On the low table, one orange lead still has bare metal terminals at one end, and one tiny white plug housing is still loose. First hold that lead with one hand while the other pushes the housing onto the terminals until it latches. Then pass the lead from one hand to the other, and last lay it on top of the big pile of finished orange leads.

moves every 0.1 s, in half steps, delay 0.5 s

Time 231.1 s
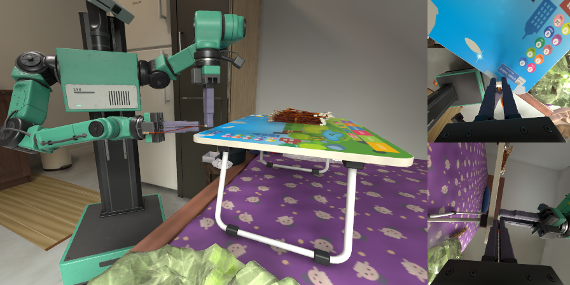C513 R492520383598494481496400509002e360530397 L498520385501600500529500404012e499453456

L486496498
hold
L486496498
hold
L486498498
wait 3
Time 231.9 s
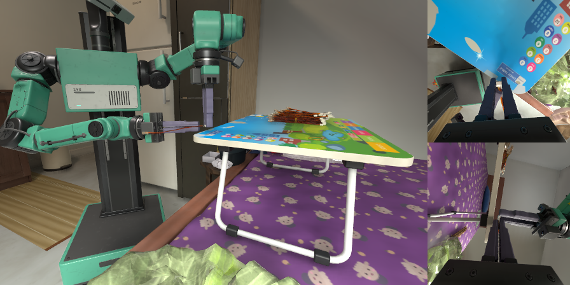C513 R491520383598494481496400509002e360530397 L497520384502600500529500404012e499453456

L490496499
L492496501
L496496501
L498498502
hold
L496498501
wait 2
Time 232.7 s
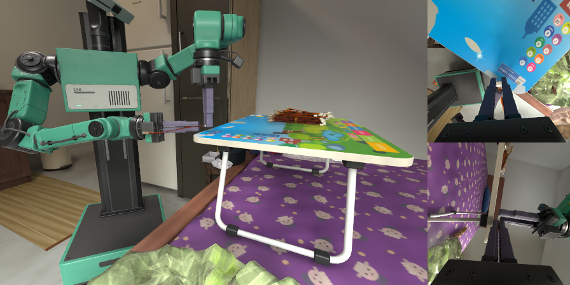C513 R492520383598494481496400509002e360530397 L498520385501600500529500404012e499453456

hold
R503498504
R503502504 L494500501
L494504501
R500504502 L494504501
R500502502 L494502501
R502502502 L494502501
R502504502 L494504501
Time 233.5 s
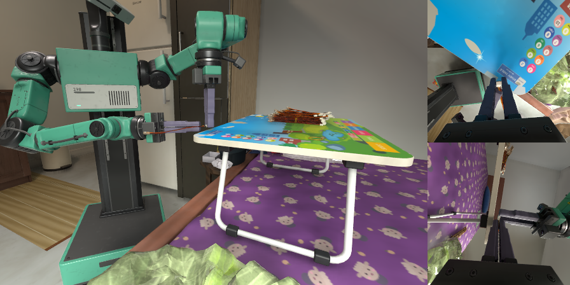C513 R492520383598494481496400509002e361530397 L498520385500600500529500404012e499453456

Re505500503
L494500501
hold
R503498504
hold
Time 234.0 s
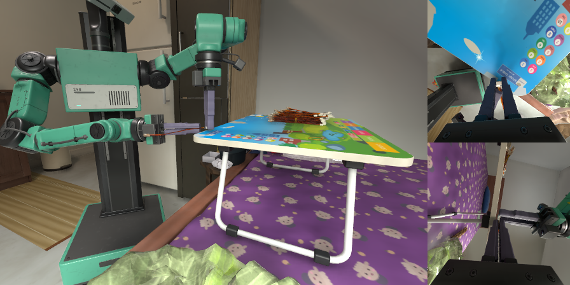C513 R492521383598494481496400509002e361530397 L498522385501600500529500404012e499454456

hold
R500500502 L494500501
hold
R503500504 L494500501
R503500504 L496500501
L494500501
hold
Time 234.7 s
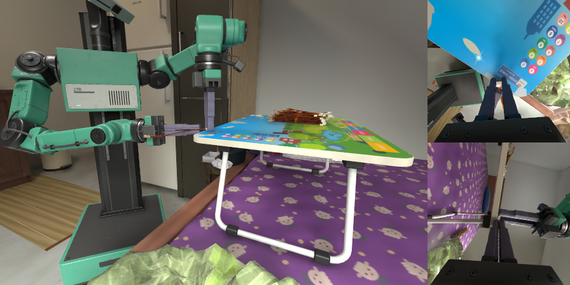C513 R492522383598494481496400509002e361530398 L498522385501600500529500404012e499454456

hold
R503500504 L494500501
hold
R502500502 L494500501
hold
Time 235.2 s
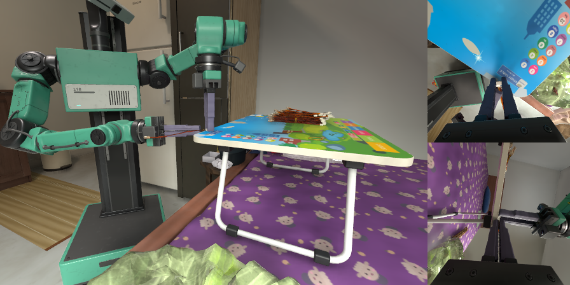C513 R492523383598494481496400509002e361530398 L498523385501600500529500404012e499454456

hold
R500500502 L496500501
hold
L498500500
R498498502 L498498502
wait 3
L498498500500500500510
